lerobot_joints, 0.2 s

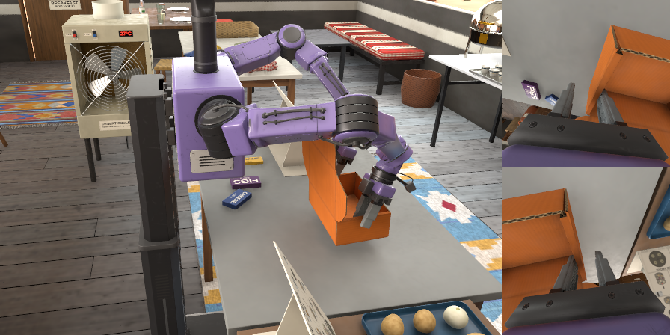R joints 108 29 46 91 -33 -90 -114, 443 -191 138, -35 -11 -93, 10 -99 8, 34. L joints 112 10 42 87 -19 -79 -105, 431 77 143, -35 6 -94, 7 -99 -8, 43. Torso joints 805. Base. Camera -44 -1211 842, 15 88 -45, 99 -16 1
{"right_j1.pos": 107.7, "right_j2.pos": 28.6, "right_j3.pos": 46.1, "right_j4.pos": 90.6, "right_j5.pos": -32.7, "right_j6.pos": -90.0, "right_j7.pos": -113.5, "right_grip.pos": 36, "left_j1.pos": 111.7, "left_j2.pos": 9.7, "left_j3.pos": 41.8, "left_j4.pos": 86.6, "left_j5.pos": -19.5, "left_j6.pos": -79.0, "left_j7.pos": -105.5, "left_grip.pos": 46, "t1.pos": 805.1, "forward.pos": 0.0, "left.pos": 0.0, "turn_left.pos": 0.0}

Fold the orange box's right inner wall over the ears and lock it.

{"right_j1.pos": 107.8, "right_j2.pos": 28.6, "right_j3.pos": 46.0, "right_j4.pos": 90.6, "right_j5.pos": -32.9, "right_j6.pos": -90.2, "right_j7.pos": -113.6, "right_grip.pos": 35, "left_j1.pos": 111.8, "left_j2.pos": 9.6, "left_j3.pos": 41.6, "left_j4.pos": 86.5, "left_j5.pos": -19.6, "left_j6.pos": -79.2, "left_j7.pos": -105.3, "left_grip.pos": 45, "t1.pos": 805.2, "forward.pos": 0.0, "left.pos": 0.0, "turn_left.pos": 0.0}
